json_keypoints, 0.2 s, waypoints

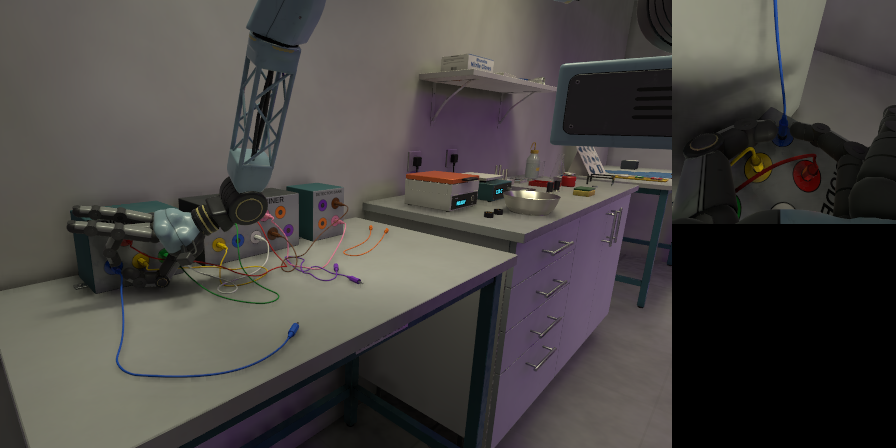R 868 406 51, 50 72 -48, 3 53 84, 14, tips 0 -20 157, 30 125 157, 0 18 160, -30 125 156. Camera 67 702 330, 62 -74 -24, -76 -65 2
{"arm": {"points": [808.0, 319.2, 108.2, 867.7, 396.7, 36.6, 868.7, 415.1, 65.7], "thumb": [0.0, -20.2, 156.9], "index": [30.3, 124.8, 156.8], "middle": [0.0, 17.5, 159.9], "ring": [-30.3, 125.0, 156.3]}}

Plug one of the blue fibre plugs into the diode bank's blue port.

{"arm": {"points": [791.7, 321.3, 108.9, 849.5, 399.7, 36.9, 850.8, 417.4, 64.7], "thumb": [0.0, -20.1, 157.4], "index": [30.3, 124.3, 156.4], "middle": [0.0, 17.2, 160.0], "ring": [-30.3, 124.9, 156.4]}}
